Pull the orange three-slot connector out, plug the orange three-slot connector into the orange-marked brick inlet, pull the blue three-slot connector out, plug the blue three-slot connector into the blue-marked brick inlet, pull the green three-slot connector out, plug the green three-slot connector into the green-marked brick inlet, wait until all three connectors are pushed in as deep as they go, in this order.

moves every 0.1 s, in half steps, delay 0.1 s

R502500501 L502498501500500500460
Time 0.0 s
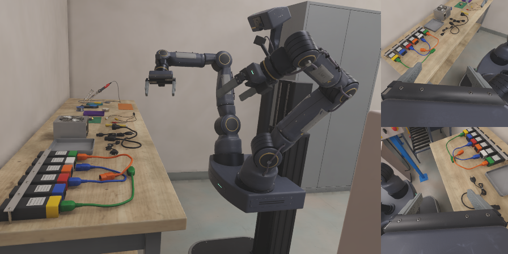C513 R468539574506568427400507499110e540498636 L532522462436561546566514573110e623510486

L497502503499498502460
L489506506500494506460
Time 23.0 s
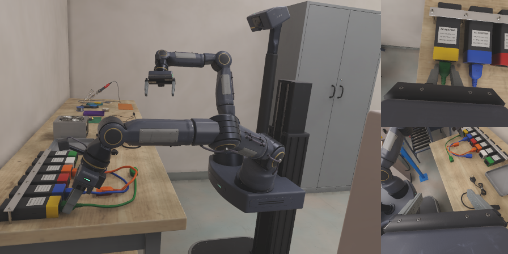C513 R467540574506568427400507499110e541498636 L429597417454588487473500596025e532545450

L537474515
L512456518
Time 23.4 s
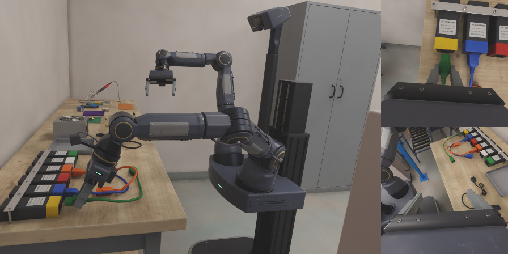C513 R468539574506568427400507499110e541498636 L435591420455588488473500596025e536539451

L477482594
L474492602
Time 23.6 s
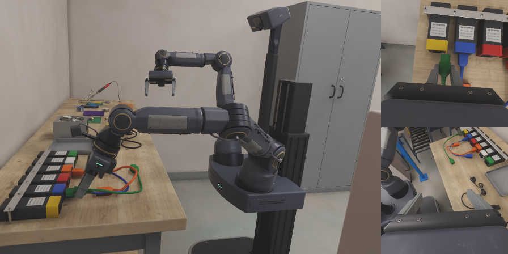C513 R468539574506568427400507499110e541498636 L432588429455588487473500596025e535536453

L473498605
L472498607
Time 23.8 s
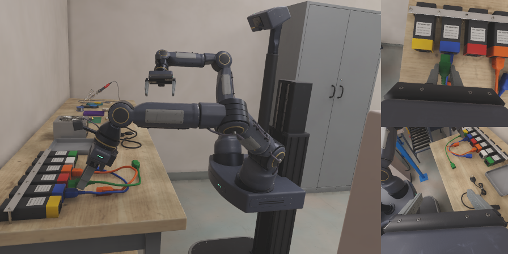C513 R468539574506568427400507499110e541498636 L429588439455588487473500596025e533534456

L473498605
L472498607
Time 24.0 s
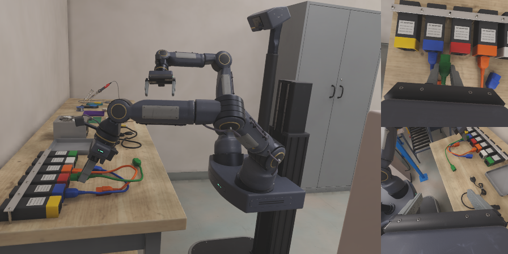C513 R468539574506568427400507499110e541498636 L426588450455588487473500596025e530532460

L472498607
L472498607
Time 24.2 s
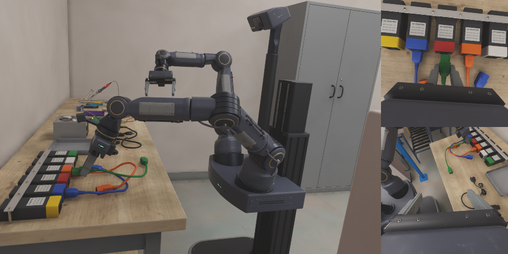C513 R468539574506568427400507499110e541498636 L423588461455589487474500596025e527532464

L474498604
L473498605e462496556
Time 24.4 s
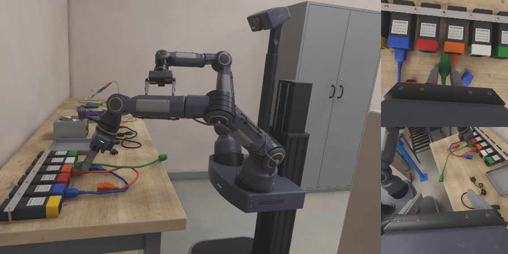C513 R468539574506568427400507499110e541498636 L421588469455589487473500596025e525531466

L474498604
L473498605
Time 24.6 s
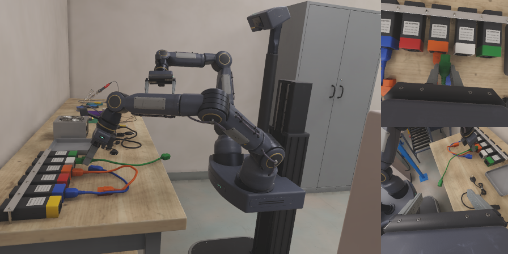C513 R468539574506568427400507499110e541498636 L417588482455589487473500596025e519531475

L474502602
L475506595
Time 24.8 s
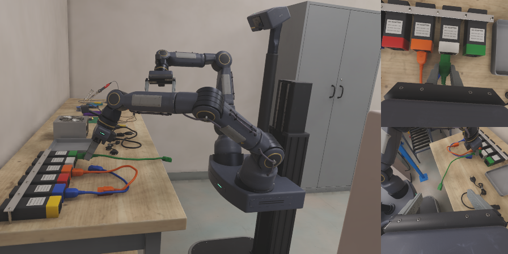C513 R468539574506568427400507499110e541498636 L414588493455589487473500596025e515532481

L478520575
L484536552
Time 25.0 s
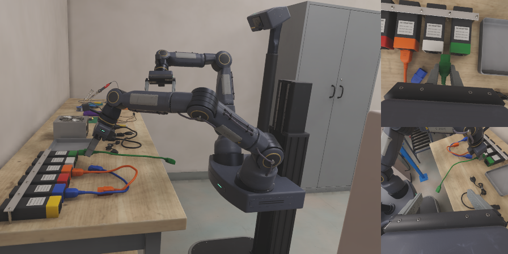C513 R468539574506568427400507499110e541498636 L411589503455589488473500596025e511534487

L490536524
L497526507
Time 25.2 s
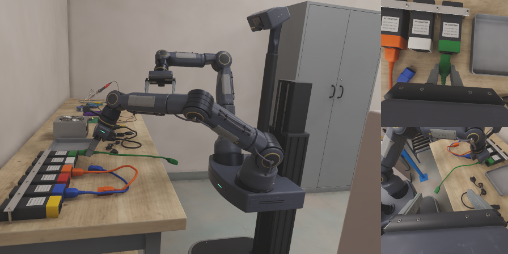C513 R468539574506568427400507499110e541498636 L410594507455589487473500596025e509536489

L503512499
hold
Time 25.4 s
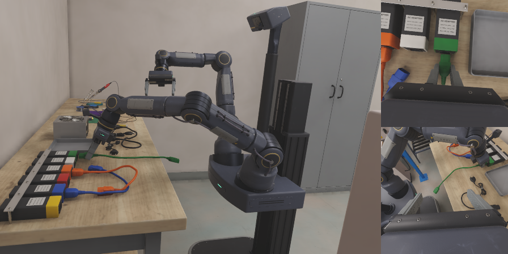C513 R468539574506568427400507499110e541498636 L409596507455589487473500596025e509537488

hold
hold
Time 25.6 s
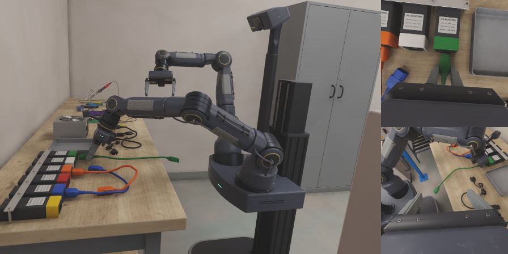C513 R468539574506568427400507499110e541498636 L409596507455588487473500596025e509537488

hold
hold
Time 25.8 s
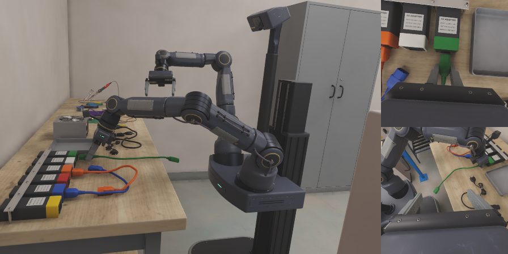C513 R468539574506568427400507499110e541498636 L409596507455589488473500596025e509537488

L501498498
hold
hold
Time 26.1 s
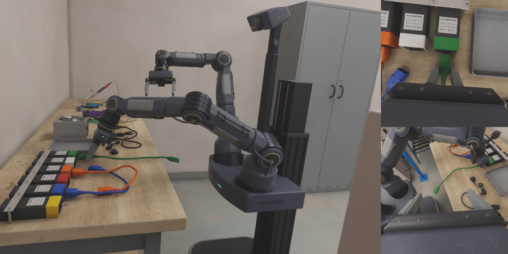C513 R468539574506568427400507499110e541498636 L409596507455589487473500596025e509537488

L503498499
hold
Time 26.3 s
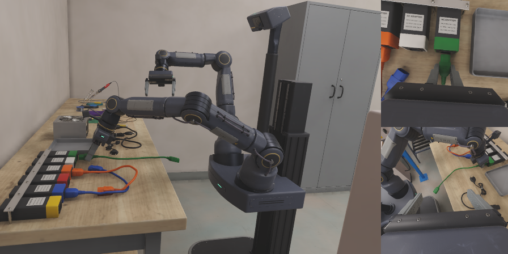C513 R468539574506568427400507499110e541498636 L409596507455589488473500596025e509537488

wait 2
L500498500
L496498499
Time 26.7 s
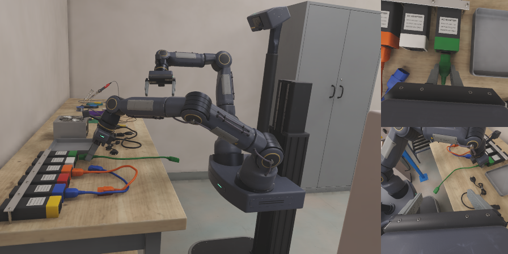C513 R468539574506568427400507499110e541498636 L409596507455589487473500596025e509537488

L491500496
L485498494
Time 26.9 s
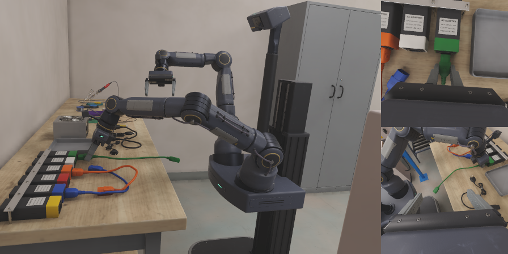C513 R468539574506568427400507499110e541498636 L408597507455589487473500596025e508538489

L483498495
L481498494
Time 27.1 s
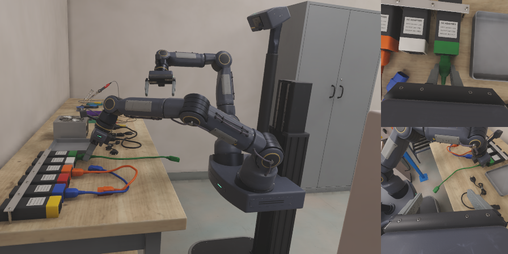C513 R468539574506568427400507499110e541498636 L406596506456589488474500596025e507540490

L479498494
L475498492
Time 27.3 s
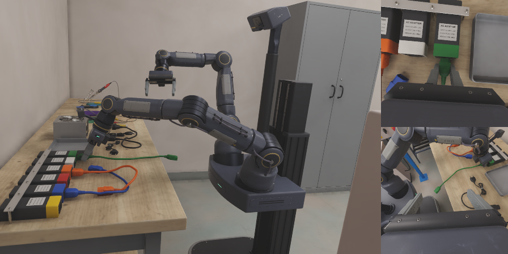C513 R468539574506568427400507499110e541498636 L405596506456589488473500596025e506541491

L473498491
L471500491
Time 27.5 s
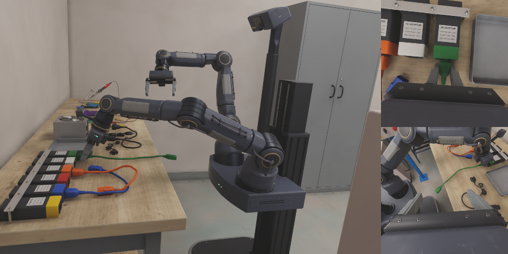C513 R468539574506568427400507499110e541498636 L404596506457590488473500596025e504544493

L478498491
L480498492
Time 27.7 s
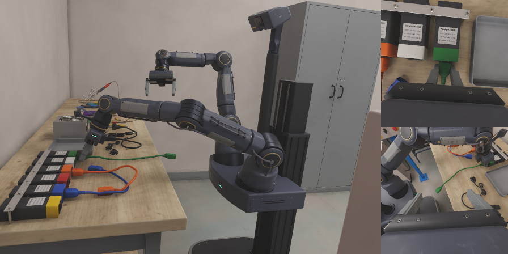C513 R468539574506568427400507499110e540498636 L404596506458590488473501596025e504545494

L489498496
L499498497
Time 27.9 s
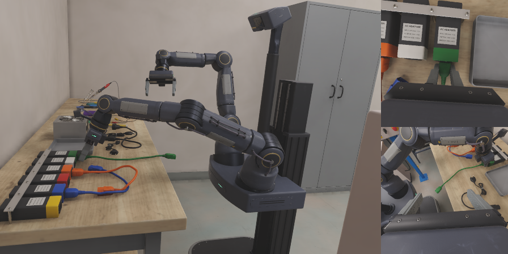C513 R468539574506568427400507499110e540498636 L404596506458590488473501596025e504544494

L504498500
L508498501
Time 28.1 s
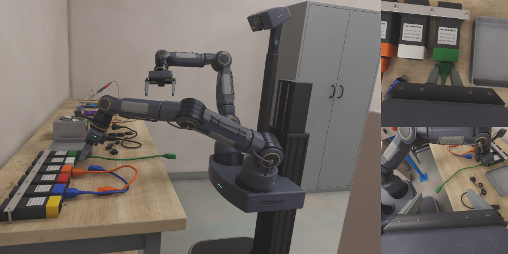C513 R467540574506568427400507499110e540498636 L404597506456589488473500596025e505542492

L508498501
hold
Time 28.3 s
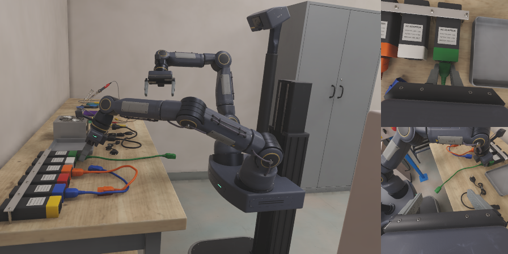C513 R467540574506568427400507499110e541498636 L404597506455588487473500596025e506541491

hold
hold
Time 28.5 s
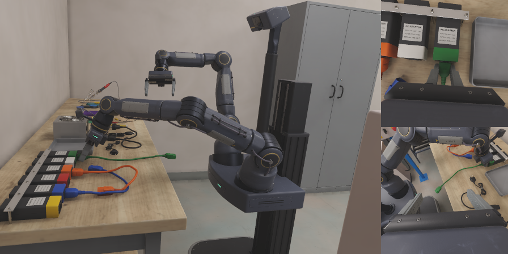C513 R468539574506568427400507499110e541498636 L404597506455588487473500596025e506541491

L503498499500500500500
R503498499
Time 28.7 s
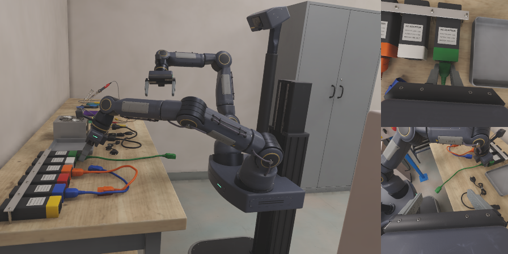C513 R468539574506568427400507499110e541498636 L404597506455588488473500596025e506541491

hold
hold
